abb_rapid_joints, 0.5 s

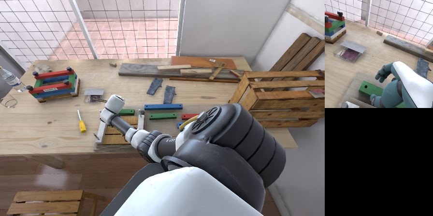R joints 25 0 57 -25 -46 71, 606 -269 78, 28 22 -93, 62 -79 0, 38, tips 15 20 124, 24 74 125, 7 73 125, -10 40 66, -21 39 59. Torso joints 450. Base. Head -51 54. Camera 38 -60 793, 37 -45 -81, -77 -64 0
MoveAbsJ [24.7,-0.1,56.9,-25.0,-45.6,70.9], vmax, fine, tool0;
g_MoveTo 38.2;
Set_thumb [15.3,20.4,123.9];
Set_index [23.6,73.7,125.3];
Set_middle [6.5,73.5,125.3];
Set_ring [-9.8,40.0,66.1];
Set_little [-21.2,39.5,59.2];
Set_torso [449.6];
Set_base [0.0,0.0,0.0];
Set_head [-50.6,53.8];

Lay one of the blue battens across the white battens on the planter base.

MoveAbsJ [27.0,0.1,45.0,-29.6,-37.0,77.3], vmax, fine, tool0;
g_MoveTo 34.4;
Set_thumb [15.3,22.0,124.5];
Set_index [23.6,71.7,125.8];
Set_middle [6.5,71.5,125.8];
Set_ring [-9.8,40.2,66.2];
Set_little [-21.4,39.3,59.7];
Set_base [-0.1,-0.1,0.0];
